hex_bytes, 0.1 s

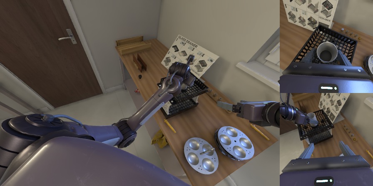R 367 350 231, -4 70 71, 100 0 6, 86. L 264 437 449, 47 74 48, 71 0 -70, 76. Base. Head 27 50. Camera 666, 0 77 63, 100 0 0

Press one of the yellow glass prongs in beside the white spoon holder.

8008008008008008003707FE8017E98008008004E8800800800800800
